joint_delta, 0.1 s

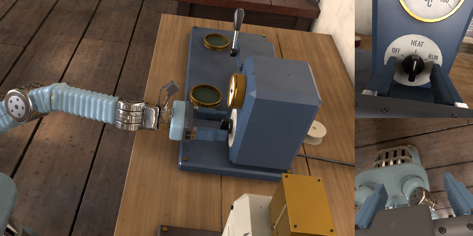R joints 53 -17 63 81 -5 110 7, 321 -203 891, 0 0 -100, 0 -100 0, 94. L joints -19 45 5 42 -85 22 -119, 832 104 951, 100 0 -1, 0 -100 0, 56. Torso joints 192. Camera 712 -553 1575, 1 73 -68, 99 7 10

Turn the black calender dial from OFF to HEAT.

L468437438614400487649538
